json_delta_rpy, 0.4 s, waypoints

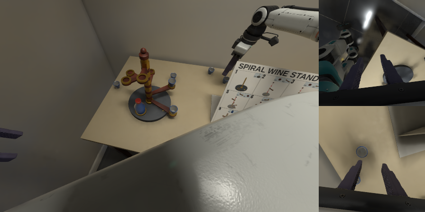R 462 -587 110, 3 3 -100, -41 91 1, 53. L 340 283 259, -1 -29 -96, 100 -3 0, 47. Base. Head -23 57. Camera 134 -27 545, 50 -21 -84, -39 -92 0

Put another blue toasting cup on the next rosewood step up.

{"right": {"position": {"x": -1.5, "y": -41.7, "z": -34.0}, "rotation": {"roll": -1.4, "pitch": 1.3, "yaw": 0.1}}, "left": {"position": {"x": -0.1, "y": -0.1, "z": 0.0}, "rotation": {"roll": 0.0, "pitch": 0.0, "yaw": -0.5}}, "base": {"forward": -0.6, "left": 0.0, "turn_left": 0.0}}
